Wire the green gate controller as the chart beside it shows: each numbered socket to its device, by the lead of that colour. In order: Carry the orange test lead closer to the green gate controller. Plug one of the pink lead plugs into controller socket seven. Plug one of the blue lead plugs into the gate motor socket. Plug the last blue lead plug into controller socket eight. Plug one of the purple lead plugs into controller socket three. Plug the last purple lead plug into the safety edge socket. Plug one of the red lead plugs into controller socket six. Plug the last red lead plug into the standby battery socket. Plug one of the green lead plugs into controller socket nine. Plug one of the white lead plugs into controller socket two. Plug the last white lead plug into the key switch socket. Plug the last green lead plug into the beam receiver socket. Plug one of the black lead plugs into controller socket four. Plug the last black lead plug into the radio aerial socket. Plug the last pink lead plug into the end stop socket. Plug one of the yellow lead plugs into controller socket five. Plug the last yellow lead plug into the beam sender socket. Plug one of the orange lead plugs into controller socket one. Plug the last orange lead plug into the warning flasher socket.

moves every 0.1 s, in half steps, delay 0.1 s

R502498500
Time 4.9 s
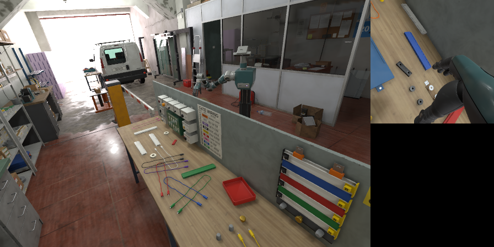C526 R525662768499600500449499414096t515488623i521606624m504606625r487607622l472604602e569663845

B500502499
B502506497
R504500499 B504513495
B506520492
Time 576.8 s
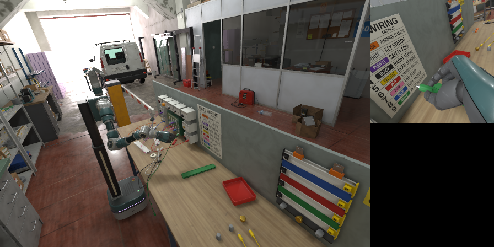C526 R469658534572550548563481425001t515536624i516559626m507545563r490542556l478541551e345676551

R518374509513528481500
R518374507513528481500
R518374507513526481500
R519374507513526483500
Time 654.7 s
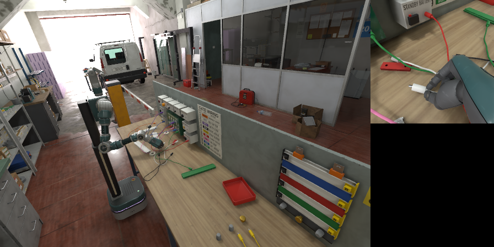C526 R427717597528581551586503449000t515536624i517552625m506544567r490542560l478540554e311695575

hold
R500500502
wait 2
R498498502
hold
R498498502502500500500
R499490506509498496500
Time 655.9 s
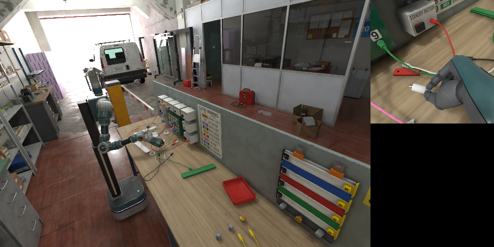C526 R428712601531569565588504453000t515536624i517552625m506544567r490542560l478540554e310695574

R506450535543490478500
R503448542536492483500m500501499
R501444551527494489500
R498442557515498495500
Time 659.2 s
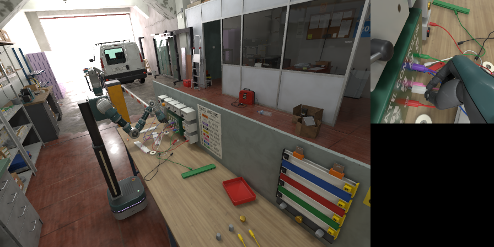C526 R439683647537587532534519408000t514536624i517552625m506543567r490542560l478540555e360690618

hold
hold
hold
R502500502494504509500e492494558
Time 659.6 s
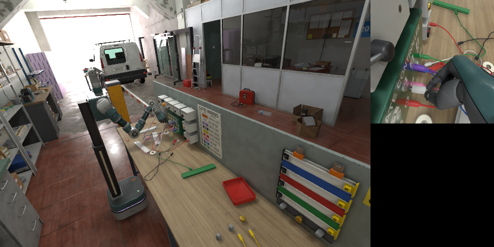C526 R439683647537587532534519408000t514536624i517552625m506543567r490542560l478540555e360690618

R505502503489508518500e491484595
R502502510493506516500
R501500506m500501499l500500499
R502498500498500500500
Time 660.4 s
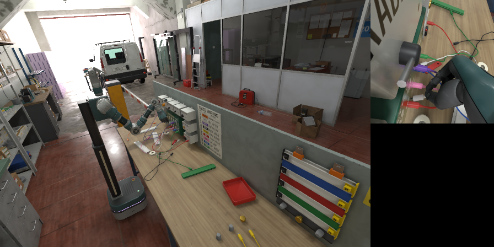C526 R441684648530592526530517406000t514538623i517549625m506544566r490542559l478540554e360687631

Rt502509498i502491497
R498498500t502510497i502490496
Rt502511496i501489495r499501499
Rt502514496i501488495
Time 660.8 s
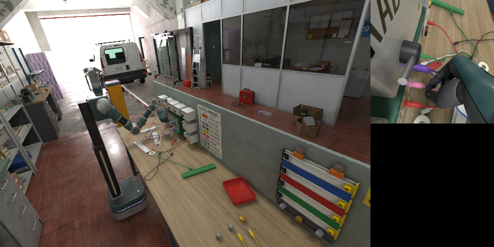C526 R441684648530592526530517406000t514539624i518548625m506544566r490542559l479541553e360687631

Rt502512496i501490496m500500498r500501498l500500499
Rt501503499i500498499r500501498l500501498
Ri500498499m500500499r500500499l500500499
R485496495t501499499i500501500m500500502r500499502l500500501e489504506
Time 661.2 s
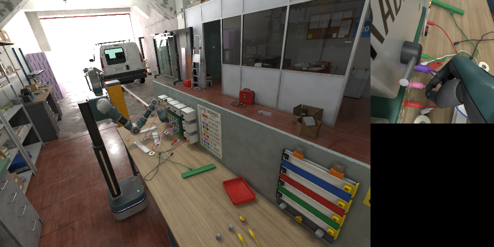C526 R441684648530592526530517406000t514539624i517549625m506544564r490543557l478542551e360687631

R471494485t501493500i499510501m500499506r500498503l501499504e474510513
R452492472502496498500t501486501i498518501m500501507r500498506l501498506e460520501
R438492462503488493500t501487501i498518500m500500506r500499504l500499503
R435498455504476487500m500500505l500500502e446542437
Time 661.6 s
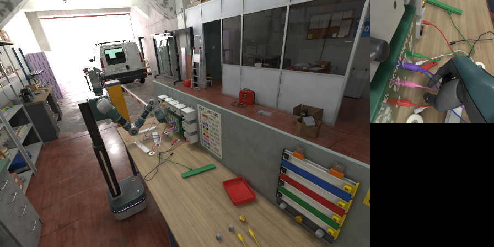C526 R435682644530591527532517407008t515530624i516562626m506544570r490540561l479540556e355690632

R440506450505468483500i499505500r500500502l500500502e441544407
R444510451505462483500t500499500e430540403
R449510454507458481500r500500502e422530402
R452508460507460481500r500500502l500500501e423520390
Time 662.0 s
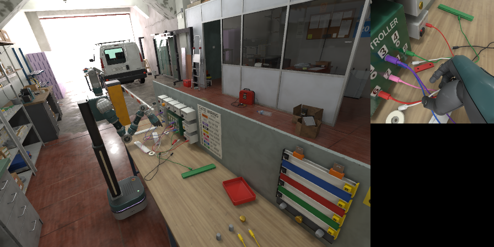C526 R423684634533586538555515418018t515524624i515570626m506544574r490540564l478540558e342698616

R457506463505466483500r500500502e430506380
R466506471504472487500l500499501e443496396
R478504480504480491500e458492422
R486502490503490495500e476494456
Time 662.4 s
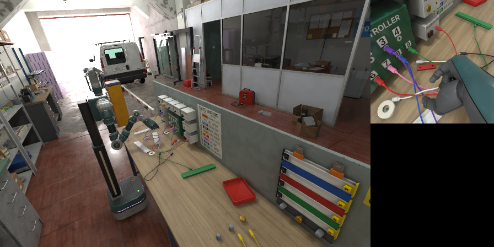C526 R415685627532581549574511434018t515524624i515570626m506544574r490540566l478539559e327700593

R494500499500496498500
hold
hold
R509498482500498500500t500501500
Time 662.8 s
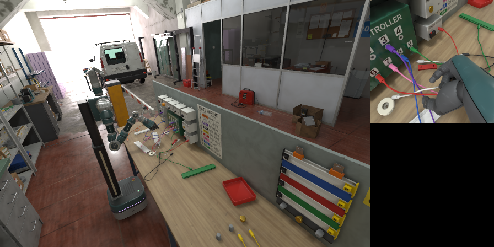C526 R414685626531581550577510436018t515524624i515570626m506544574r490540566l478539560e325700587

R524494461502494500500
R538494442502490500500
R548494430500488500500
R558498429500488500500
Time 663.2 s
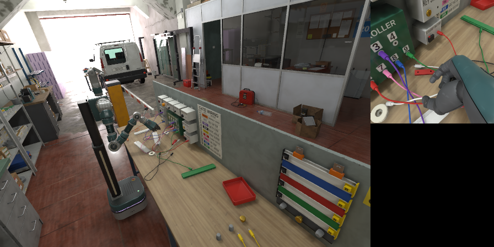C526 R420684618529580552580510441017t515525624i515570626m506544574r490540566l478539560e327698583

R563508434500488500500e532478454
R568522447500490500500
R572534459500492500500
R575544474500494500500
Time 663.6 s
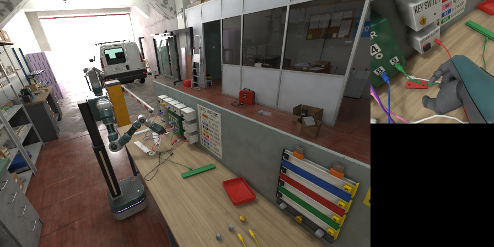C526 R434687605524580555584511448017t515525624i515570626m506544574r490540566l478539560e334694574

R574552485500494500500
R572558491
R570558494500496500500
R566552494
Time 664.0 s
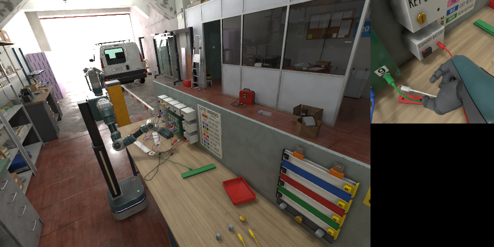C526 R450698601521580556586512451017t515525624i515570626m506544574r490540566l478539560e342692574

R558546496500496498500
R542536499
R526526499
R513512502500500500500
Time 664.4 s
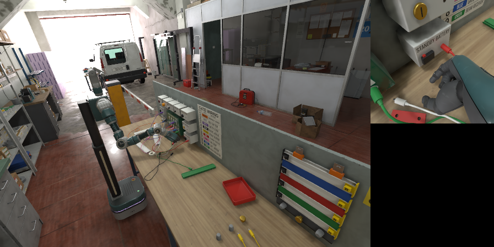C526 R462707600519580557588512453017t515525624i515570626m506544574r490540566l478539560e350690576

hold
hold
hold
hold
R496510511497500496500t500503500i500496500
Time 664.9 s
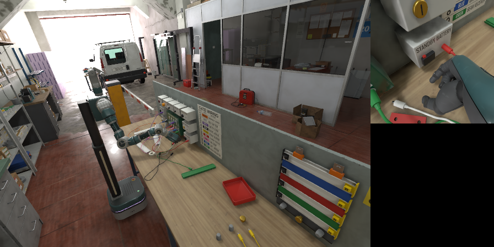C526 R463708600519580557588512454017t515525624i515570626m506544574r490540566l478539560e351690576

R496522523495500495500t500503499i500496499
R494532536492502491500t500510498i501489497m500500498r500500498l501501498
R493536542492502489500t500501500i500498500m500499500r499500500l501500500
R488534549494502491500t501507499i501493499m500500499r500500499l501500499
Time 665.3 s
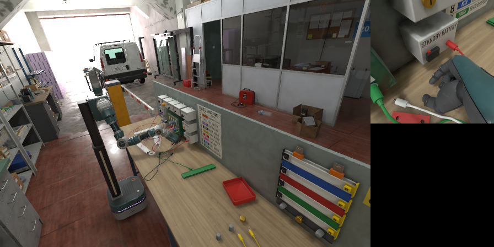C526 R463712604522581554588508453010t515529624i515565625m506544574r490540566l478539559e349692579

R483530550t500497501i499503501m500500501r500500501l500500501
R484528546t500504499i500496499r501500500
R487530539t499496501i499505501r500500501l500500501
R498518533i500503501
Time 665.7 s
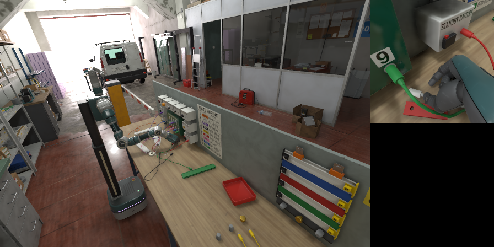C526 R461719613526581552588503452006t515532624i515562625m506544574r490540566l479539559e345695586

R505506526
R505500517t500497501
R501504508
hold
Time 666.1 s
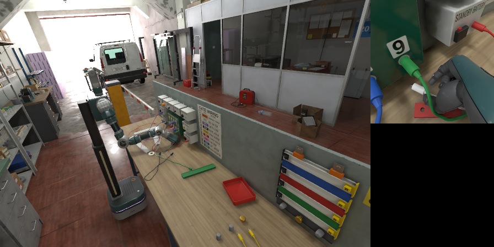C526 R461722619526581552588503452010t515529624i516565626m506544574r490540566l479539560e345696590

Ri499500500
hold
Rt500501500
R496502499498500500500t500505500i500497500
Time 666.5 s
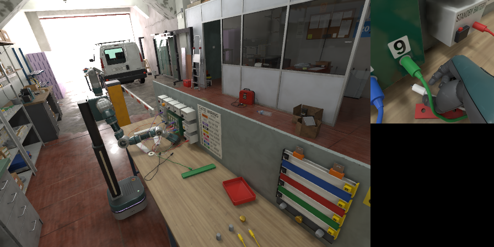C526 R462722619526581552588503452011t515527625i515565626m506544574r490540566l479539560e345696591

Rt500507500i500495500
Rt500507500i500494500
Rt500507500i501494500
Rt500507500i501494500
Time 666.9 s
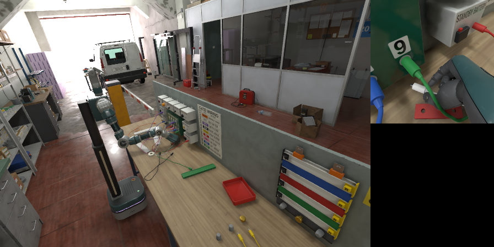C526 R462722619527581552588502452004t515533625i515561626m506544574r490540566l479539560e345696591

Rt500507499i501494500
R496502501t499508499i500494499
Rt499506498
Rt500511497i501491497m500500499r500500499l500500499
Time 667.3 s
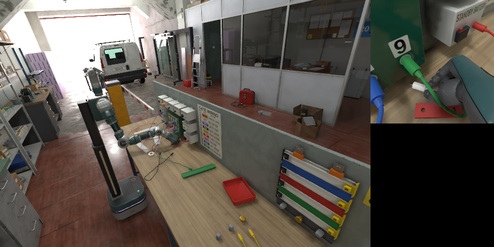C526 R461722619526581552588502452000t516538625i516556626m506544574r490540566l479539560e345696591

Rt500515495i502487495m500500497r500500497l500500497
Rt501515495i503486495l501500497
Rm500500497r500500497
Rm500500497r500500497l501501497
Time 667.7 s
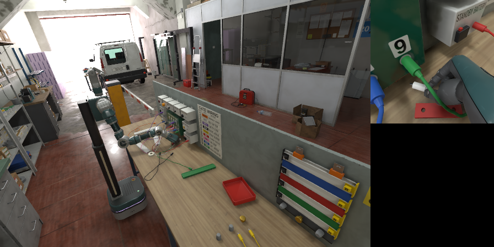C526 R461722619526581552588502452000t516540625i516555626m506544571r490540564l479539557e345696591

R498502500m500500497
Rm500500497r500500497l500500498
Rm500500497r500500497l500500498
hold
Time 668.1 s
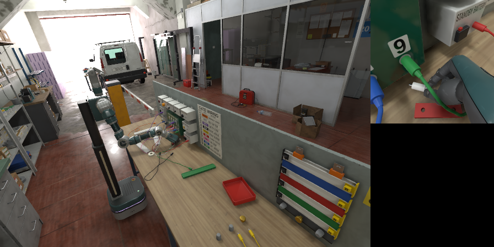C526 R461722619526581552588502452000t517540625i518555626m506544568r490540561l479540554e345696591

R500500498t500519493i501483493m500500497r500501498l500501498
R506498489500504500500t501520492i502481492r500501498
R510498476500512500500m500501498
R503498463500524500500t501519493i503483493m500501498r499501499l500501499
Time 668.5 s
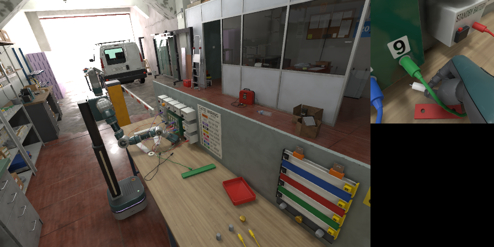C526 R462722618527581552587503451000t516540625i516555626m507544564r490541558l479541552e346696591

R494498456500534500500t500513496i502488496r499501499
R490498453500538500500t500512496i502490496l500501499
R488498453500538500500i502489496r500502499e486508523
R490500453500538500500e491504508
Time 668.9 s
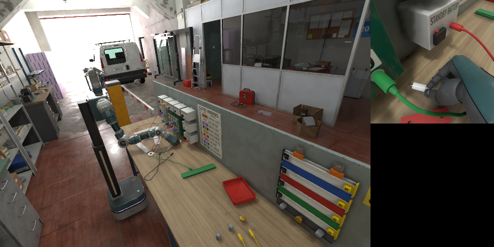C526 R463722609537581545575503434000t515540625i516555626m507545563r490542557l478542551e343698596

R490500457500534500500t500511497i501490497e496502499
R492500465500528500500m500500501e497500496
R494500477500518500500t500510497i501491497r500500501l500500501e499498496
R496500489500510500500t500502498i501498498m500499504r500498504l500500502e502498498
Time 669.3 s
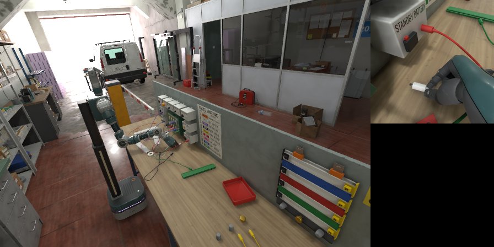C526 R461722600547581536557504418000t515540625i516556626m507545563r490543556l478542551e342698596

Rt500492499i500507499m500497506r500496505l501498506
Rt500488499i499511499m500497507r500498508l501498505
Rt499487499i498511500m500500507l500499503
Ri498510500l500500502
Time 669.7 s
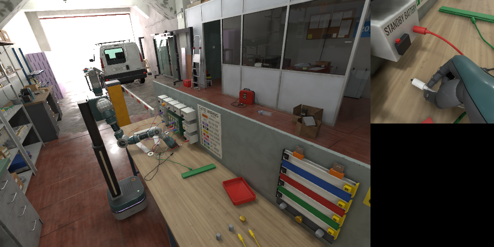C526 R461722598548581534553504415002t516534624i516560625m507542569r490540562l479540556e342698596

Rt500497500r500500502
Ri499506500l500500502
R498498502i499504501m500500501
R498496502t500501500
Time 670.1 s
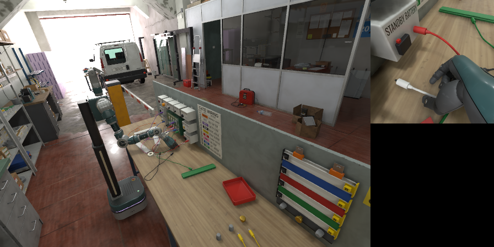C526 R461722598548581534553504415015t515526624i515568624m507543574r490540566l478540558e342698596

R498494500l501499501
Ri500500501
R498496500i500498500
Ri501496500
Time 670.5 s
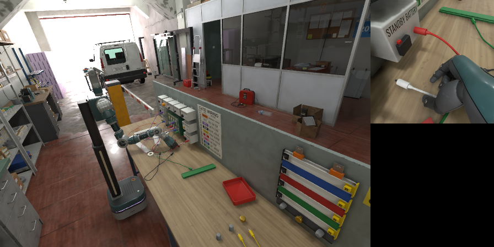C526 R461722598548581534553504415015t515527624i514571626m507543574r490540566l479539559e342698596

hold
hold
hold
hold
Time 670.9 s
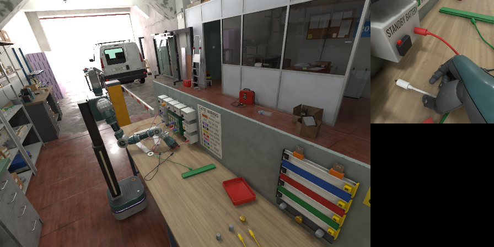C526 R461722598548581534553504415013t515527624i515567626m507543574r490540566l479539559e342698596

R506496513500506498500t500499500i500498499e513496502
R517496525498514498500t500501500i500499499e526494510
R531496535498516498500e541490525
R539498538498514498500t500501500e548486528
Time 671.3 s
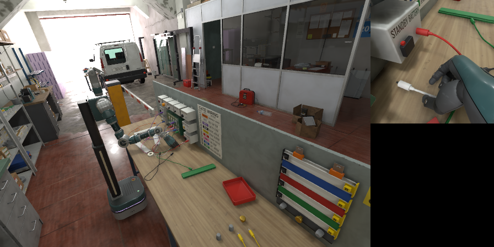C526 R463721601550581531549503413013t515526624i515566625m507543574r490540566l479539559e344698597

R536500530500510500500e544484521
R528500517e535488512
R514502508
R503504504
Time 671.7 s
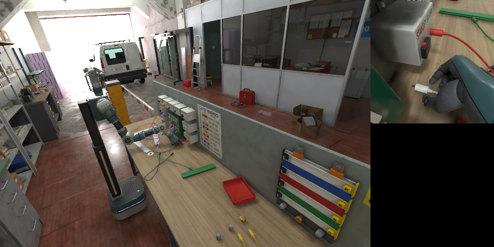C526 R471722607552581527543503410012t515527624i515566625m507543574r490540566l479539559e352695602

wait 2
Ri500500501
R498500500
Ri499500501
R498502500
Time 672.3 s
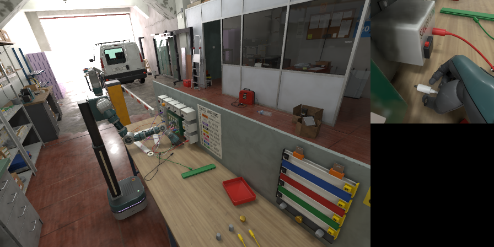C526 R472722607553581527543503410012t515527624i516566625m507543574r490540566l479539559e353695602

Rt500502500i500497500
Rt500504500i501494500
R496504503500500500500t500504500
Rt499504500i500493499
R496502503t500504500i500493499
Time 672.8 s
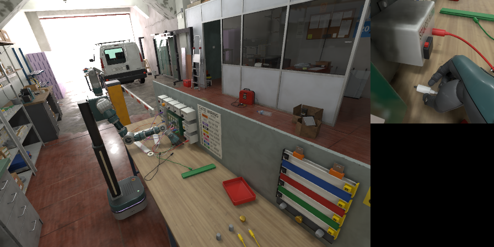C526 R472722607553581527543502410007t515530624i516561626m507543574r490540566l479539559e353695602

Rt500504500i500494500
Rt500502499i500497499
Rt500507498i501494497m500500498r500501498l500500499
Rt501511496i502490495m500500497r500500497l500500497
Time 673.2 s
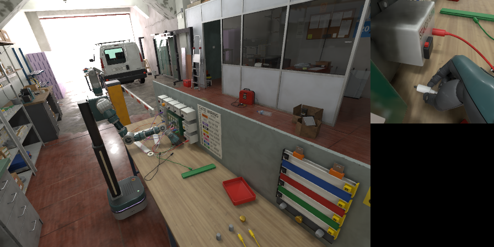C526 R472722607553580527543502410004t515532625i516558626m507543574r490540566l479539559e353695602

Rm500500497r500500497l501500497
Rt501511497i502490497m500500497r500500497
Rm500500497r500500497l501501498
Rm500500497r500500497l500500498
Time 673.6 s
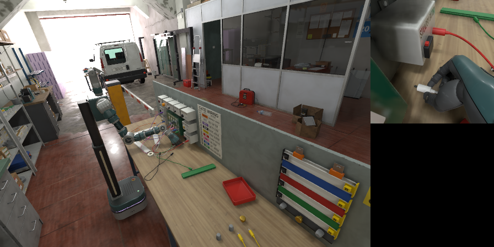C526 R472723607553581527543502410002t515533624i516558625m507544571r490540563l479539557e353695602

hold
Rm500500497r500500497l500500498
Rt500508498i501492498
Rt500503499i500497499m499500500r500501500l501500500
Rt500499500i500501500m500500502r500500502l500500501
